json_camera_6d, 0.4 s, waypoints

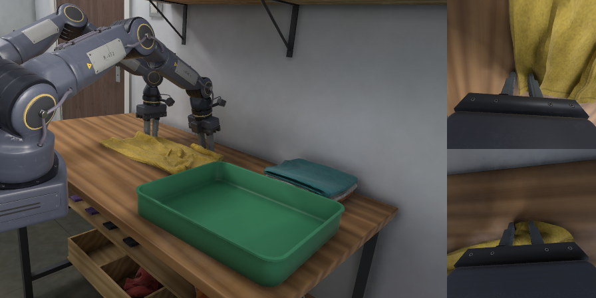R -58 -3 1244, 10 88 46, 72 26 -64, 30. L -275 -50 1338, -9 95 29, -61 18 -77, 26. Base. Camera 392, 8 -95 -30
{"right": {"position": [-0.058, -0.003, 1.244], "rotation": [0.687, -0.396, 0.609, 0.720, 0.260, -0.643], "gripper": 0.030}, "left": {"position": [-0.275, -0.050, 1.338], "rotation": [0.791, 0.244, -0.562, -0.606, 0.183, -0.774], "gripper": 0.026}, "base": [0.000, 0.000, 0.000]}

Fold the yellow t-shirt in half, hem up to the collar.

{"right": {"position": [-0.057, 0.001, 1.243], "rotation": [0.689, -0.387, 0.613, 0.720, 0.268, -0.640], "gripper": 0.022}, "left": {"position": [-0.277, -0.047, 1.337], "rotation": [0.790, 0.252, -0.560, -0.607, 0.189, -0.772], "gripper": 0.019}, "base": [0.000, 0.000, 0.000]}
